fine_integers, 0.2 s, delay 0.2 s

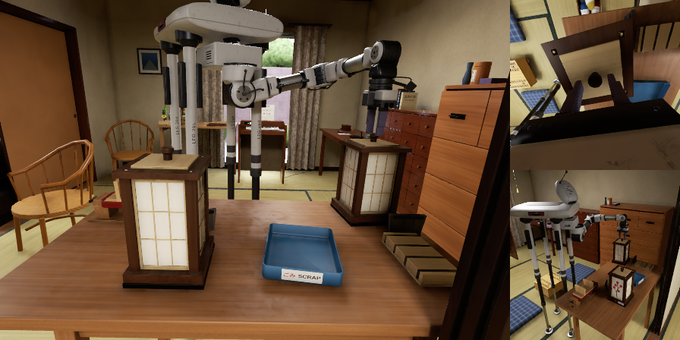R 673 250 284, 0 1 -100, 92 -40 0, 46. Base. Camera 1209 -497 386, -83 49 -27, 50 86 3
67265,24951,28407,-26236,-17162,-34,4556,0,0,0

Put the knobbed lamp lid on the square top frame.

65532,23875,35263,-26238,-17154,-22,4556,-8,-7,1
